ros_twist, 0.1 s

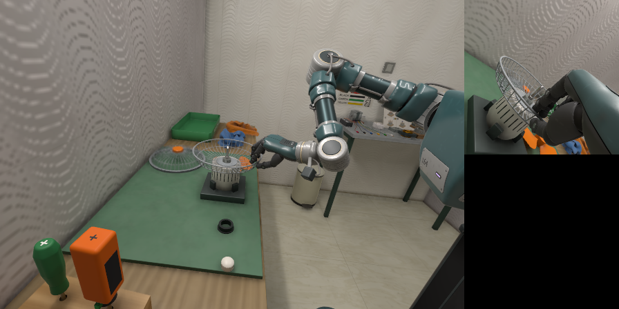R 519 12 171, 59 -23 -77, 79 -3 62, 6, tips 16 33 124, 21 55 127, 7 54 124, -12 55 122, -27 54 109. Base. Camera 380 607 464, 32 -85 -42, -92 -38 8

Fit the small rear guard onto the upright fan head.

twist: {linear: {x: -0.043, y: 0.004, z: 0.168}, angular: {x: 0.00, y: 0.00, z: 0.00}}
gripper: {position: 0.038}
thumb: {thumb_x: -0.001, thumb_y: -0.053, thumb_z: -0.002}
index: {index_x: -0.003, index_y: 0.036, index_z: 0.014}
middle: {middle_x: 0.001, middle_y: 0.069, middle_z: -0.001}
ring: {ring_x: 0.000, ring_y: 0.054, ring_z: -0.001}
little: {little_x: 0.000, little_y: 0.050, little_z: 0.001}
cmd_vel: {linear: {x: 0.000, y: 0.000}, angular: {z: 0.00}}
